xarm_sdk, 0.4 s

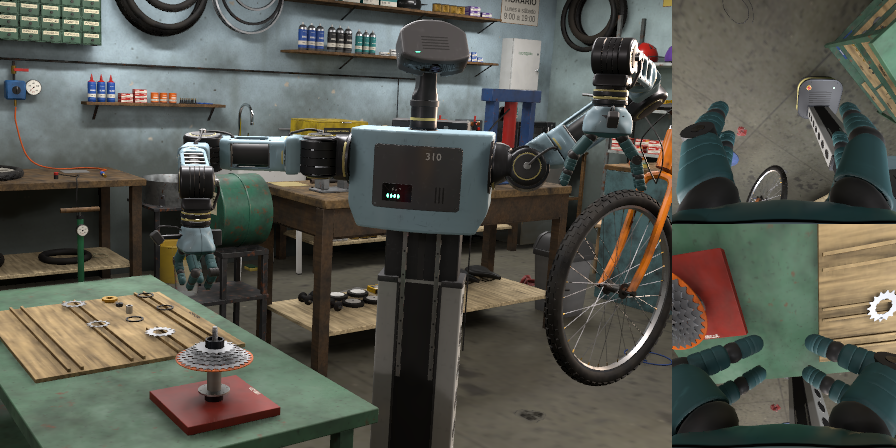R 405 -401 172, 1 0 -100, -76 -65 -1, 36, tips 19 -26 110, 19 26 111, -19 26 111, -19 -26 111. L 353 368 444, 0 0 -100, 0 -100 0, 112, tips 19 66 131, 19 -66 131, -19 -66 131, -19 66 131. Base. Camera 1851 228 595, -96 -23 -17, -24 97 4
right.set_servo_cartesian([404.9, -400.7, 172.1, -179.3, -0.4, -49.3])
right.set_gripper_position(271)
right.move_thumb(18.5, -25.6, 109.8)
right.move_index(18.6, 26.3, 110.6)
right.move_middle(-18.6, 26.2, 110.5)
right.move_ring(-18.6, -26.2, 110.7)
left.set_servo_cartesian([352.5, 368.4, 444.2, 179.9, 0.2, 0.0])
left.set_gripper_position(850)
left.move_thumb(18.6, 66.1, 131.1)
left.move_index(18.6, -66.1, 131.0)
left.move_middle(-18.6, -66.1, 131.0)
left.move_ring(-18.6, 66.1, 131.1)
base.move(0.0, 0.0, 0.0)

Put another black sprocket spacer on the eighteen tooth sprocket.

right.set_servo_cartesian([312.4, -464.2, 142.3, -180.0, 0.1, -53.4])
right.set_gripper_position(259)
right.move_thumb(18.5, -25.4, 109.3)
right.move_index(18.6, 24.8, 110.1)
right.move_middle(-18.6, 24.6, 110.0)
right.move_ring(-18.6, -25.6, 109.1)
left.set_servo_cartesian([352.5, 368.2, 444.2, 179.9, 0.1, 0.0])
base.move(0.1, 0.0, 0.0)
